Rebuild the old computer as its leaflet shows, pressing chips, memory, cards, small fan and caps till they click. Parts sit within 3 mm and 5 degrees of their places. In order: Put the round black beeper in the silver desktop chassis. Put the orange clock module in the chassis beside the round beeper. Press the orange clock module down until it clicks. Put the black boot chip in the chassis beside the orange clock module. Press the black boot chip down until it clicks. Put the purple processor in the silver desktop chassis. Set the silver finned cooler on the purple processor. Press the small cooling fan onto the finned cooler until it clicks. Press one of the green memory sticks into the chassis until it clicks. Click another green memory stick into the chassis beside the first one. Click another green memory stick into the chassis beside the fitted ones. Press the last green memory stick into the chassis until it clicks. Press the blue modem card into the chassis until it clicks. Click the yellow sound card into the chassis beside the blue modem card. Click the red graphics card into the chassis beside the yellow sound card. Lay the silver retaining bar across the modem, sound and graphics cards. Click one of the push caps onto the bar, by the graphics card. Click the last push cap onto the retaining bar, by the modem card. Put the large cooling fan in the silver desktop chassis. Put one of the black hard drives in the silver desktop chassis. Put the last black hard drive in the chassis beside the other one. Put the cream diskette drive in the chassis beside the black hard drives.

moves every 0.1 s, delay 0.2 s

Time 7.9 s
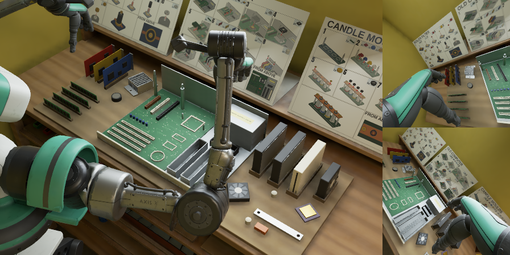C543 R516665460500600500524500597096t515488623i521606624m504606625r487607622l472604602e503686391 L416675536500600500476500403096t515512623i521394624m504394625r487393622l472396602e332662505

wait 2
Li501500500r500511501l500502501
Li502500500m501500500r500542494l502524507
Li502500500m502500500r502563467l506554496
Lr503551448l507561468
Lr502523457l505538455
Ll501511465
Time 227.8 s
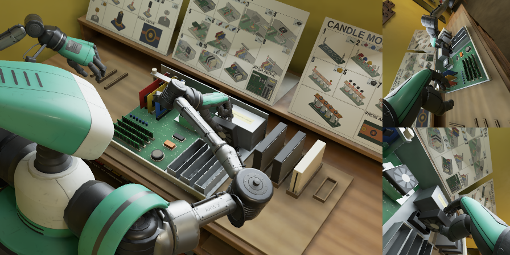C543 R519724496546588485557484580020t516529624i524564625m506564625r490543556l478541551e530704415 L421703530516592535404505528030t514476624i524431625m507430625r490460566l479461560e322686485

R500504500
R500505500
R498505499
R496503499
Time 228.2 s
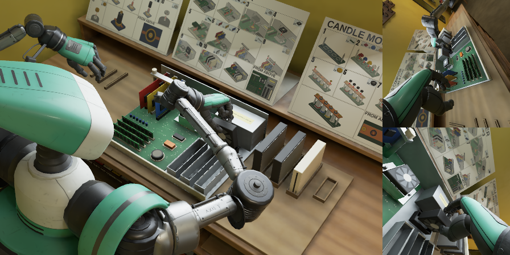C543 R519725496545588485557485581020t516529624i524564625m506564625r490543556l478541551e530705414 L421703530516592535404505528030t514476624i524431625m507430625r490460566l479461560e322686485

R497502499500500501500
R500503501499500504500
R503504501498500505500
R504504502498500505500
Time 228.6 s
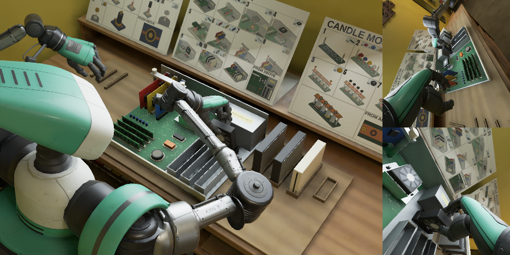C543 R518727496544589485557485581020t516529624i524564625m506564625r490543556l478541551e530706414 L421703530516592535404505528030t514476624i524431625m507430625r490460566l479461560e322686485

R504504501498500505500
R504504501498500505500
R504504501498500504500
R502505501
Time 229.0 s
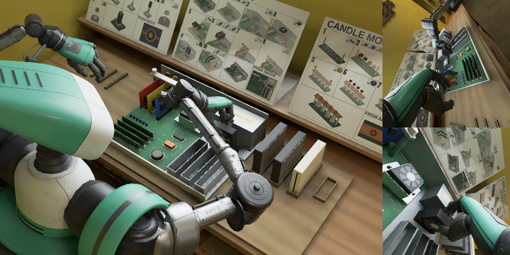C543 R520729496537591482558492581020t516529624i524564625m506564625r489543556l478541551e530707413 L421703530516592535404505528030t514476624i524431625m507430625r490460566l479461560e322686485

R501506500500500502500e501499498
R501506500
R502505500499500501500
R501505500499500501500
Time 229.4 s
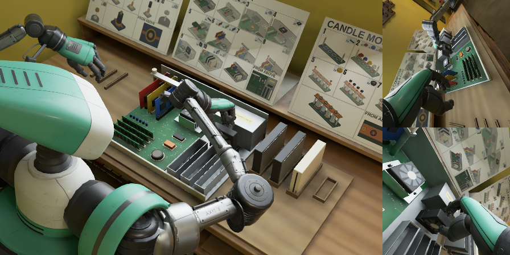C543 R521731497534592481558495581020t516529624i524564625m506564625r489543556l478541551e530707413 L421703530516592535404505528030t514476624i524431625m507430625r490460566l479461560e322686485

hold
hold
Rt503520494i498490497
R500501500t501510498i499495499m500496499
R500500500t500500499i501500500m500501500
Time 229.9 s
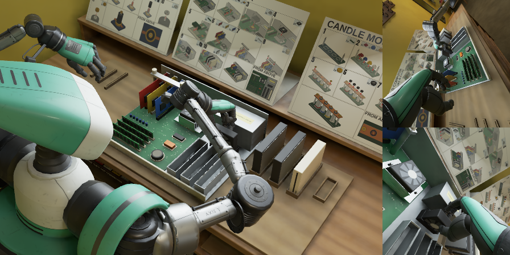C543 R521732497533592481558496581020t516529624i524564625m506563625r489543556l478541551e530707412 L421703529516592535404505528030t514476624i524431625m507430625r490460566l479461560e322686485

Rt500499500i500501500
R500499500500500500500t500499500i500502500m500502500
Rt500499500i500503500m500503500
R500497500t500498500i500504500m500505500
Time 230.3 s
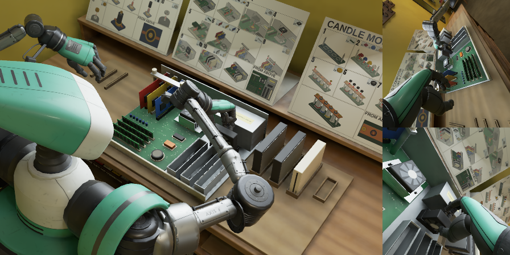C543 R521732497533592481558496581023t516526624i524564625m506563625r489543556l478541551e530707413 L421703529516592535404505528030t514476624i524431625m507430625r490460566l479461560e322686485

R500489500t500496500i500505500m500508500r500498503l500499501
R501481499500499500500t500498500m500509501r500498506l501498505
R505479498501494501500m500505501r501498506l501499504
R510482496501488503500m501500500r500500503l501499503
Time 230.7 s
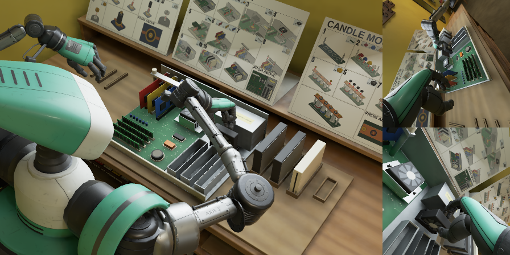C543 R521730497533592481558496581031t516523624i524569625m506570625r490541558l478541551e530706413 L421703530516592535404505528030t514476624i524431625m507430625r490460566l479461560e322686485

R514488494501483504500m500498500r500500502l500500502
R515491493502481505500t499500500r500500502
R515493494502480505500l500500502
R515494494501480505500t500497500i500503500m500503500r500500502
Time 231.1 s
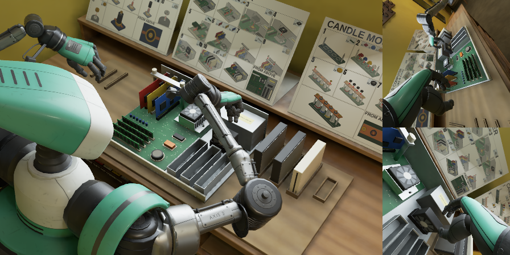C543 R525723495532594488543497590033t516523624i524571625m506571625r490540563l478540556e533704408 L421703530516592535404506528030t514476624i524431625m507430625r490460566l479461560e322686485

R516495494501480505500i500504500m500504500r500500502l501500502
R516495494501480506500t500497500r500500502
R516496494500480506500
R516497494499481505500l500500501
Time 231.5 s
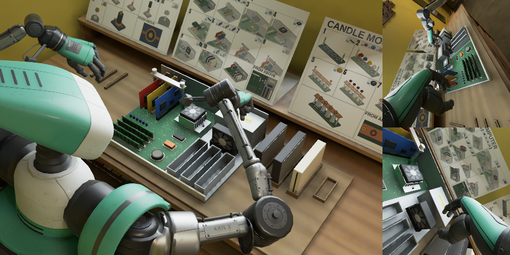C543 R531721493528596498517497599039t515520624i524574625m506574625r490540565l479539558e538705396 L421703530516592535404506528030t514476624i524431625m507430625r490460566l479461560e322686485

R516497495499481505500
R515497495499480505500
R515498495499480505500
R515498494498480505500
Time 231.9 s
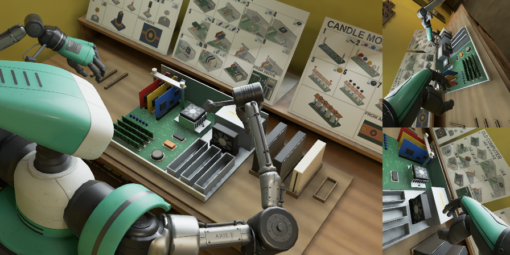C543 R536720492521598503493498600040t515519624i524575625m506575626r490540566l479539559e539705390 L421703529516592535404505528030t514476624i524431625m507430625r490460566l479461560e322686485

R516498495498480505500
R516498495498480505500
R515499495497480505500
R515500495497480504500
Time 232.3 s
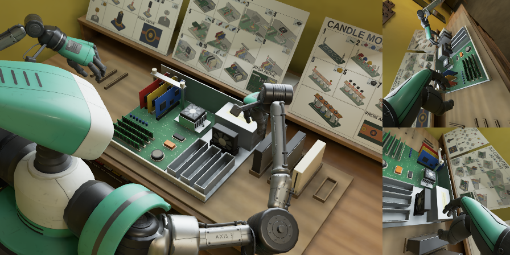C543 R543719490512599506463499593040t515519624i524575625m506575626r490540566l479539559e540705390 L421703529516592535404505528030t514476624i524431625m507430625r490460566l479461560e322686485

R515500496497480504500
R515500496497481504500
R515502496496481503500
R514505496496481502500
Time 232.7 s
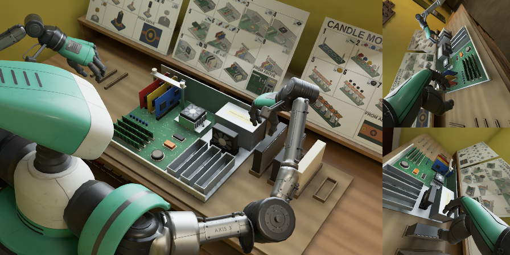C543 R549719488504600505439499579040t515519624i524575625m506575626r490540566l479539559e538703396 L421703529516592535404505528030t514476624i524431625m507430625r490460566l479461560e322686485

R511513497496485502500
R507519498497490501500
R503521499
R501516499
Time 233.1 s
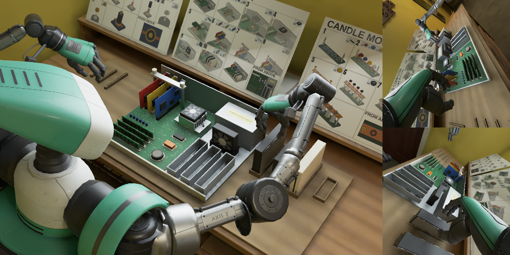C543 R554723486500600500422500563040t515519624i524575625m506575626r490540566l479539559e535698405 L421703530516592535404505528030t514476624i524431625m507430625r490460566l479461560e322686485

R500510500
R500505500
hold
hold
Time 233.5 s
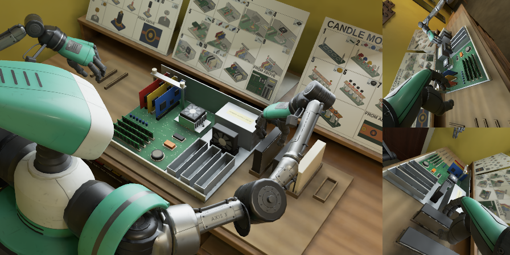C543 R554729486500600499421500561040t515519624i524575625m506575626r490540566l479539559e535700406 L421703529516592535404505528030t514476624i524431625m507430625r490460566l479461560e322686485

hold
Rt500506500i500494500m500494500
Rt500511500i500488500m500488500
Rt500504499i499498499m500498499
Rt501513497i499494498m500494498r500500498l500500499
Rt500502499i499497499m500497499r499500500l500499500
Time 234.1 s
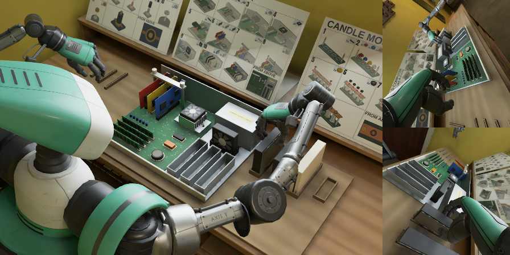C543 R554729486500600499421500561030t515524624i524569626m506569626r490540566l479539559e535701406 L421703530516592535404505528030t514476624i524431625m507430625r490460566l479461560e322686485

Rt501512497i499491499m500492498r500500498l500500499
Rt502521493i499488497m499488496r500500497l501500497
Rt503527490i499486496m499487495
R500494500r500500497
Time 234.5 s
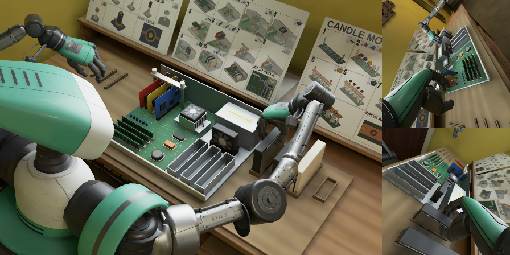C543 R554729486500600499421500561023t515528624i523566625m506566625r490540565l478539559e535701406 L421703530516592535404505528030t514476624i524431625m507430625r490460566l479461560e322686485

R500485499r500500497l501501498
R499471499l501501498e501484502
R496459499r500500497l500501498e501478504
R489451498
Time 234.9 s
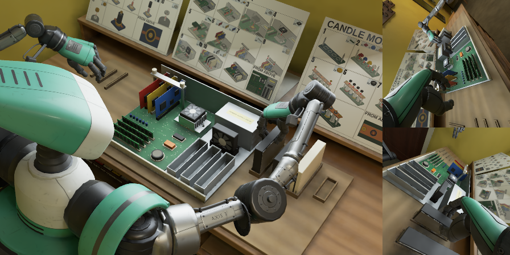C543 R555727486500600499421501561020t515529623i524565625m506565625r490540561l479540555e535700407 L421703530516592535404505528030t514476624i524431625m507430625r490460566l479461560e322686485

R477451498r500501497l500500498
R466455497501500499500
R457463496
R452471495r500501499l500501499
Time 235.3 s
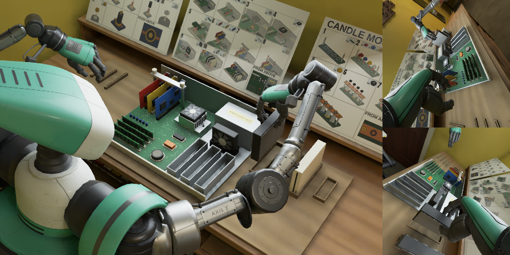C543 R550710486500600500421500561020t515529623i524565625m506565625r490540558l479540553e535693407 L421703530516592535404505528030t514476624i524431625m507430625r490460566l479461560e322686485

R448478496501500500500
R446484496e502505494
R445490496501500500500t502525491i497487496r499501499l500501499e502505494
R445496495501500500500
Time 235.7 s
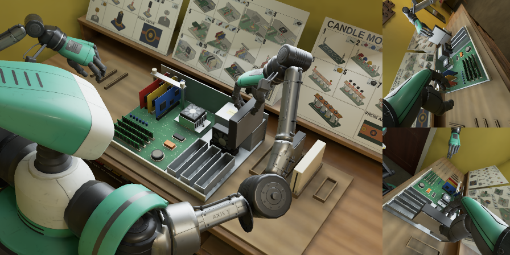C543 R532698484502600501421501561020t515529623i524565625m506565625r490541557l478541552e536694404 L421703530516592535404505528030t514476624i524431625m507430625r490460566l479461560e322686485

R444502495501500500500
R446511496501500500500
R451522497501499500500
R462530498
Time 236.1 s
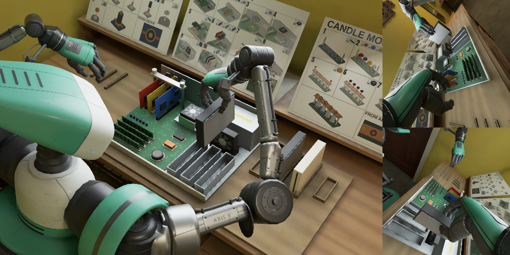C543 R510696482503600502421501561020t515530623i523565625m506565625r490542556l478542551e537696403 L421703530516592535404505528030t514476624i524431625m507430625r490460566l479461560e322686485

R477533499
R490529499
R497521499
R499511499501500500500
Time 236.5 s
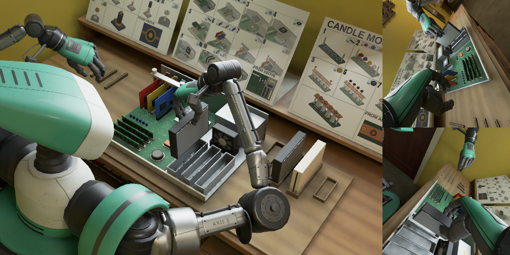C543 R494707481503600503420501561020t515530623i523565625m506565625r490542556l478542551e536703402 L421703530516592535404505528030t514476624i524431625m507430625r490460566l479461560e322686485

R500505500
hold
hold
hold
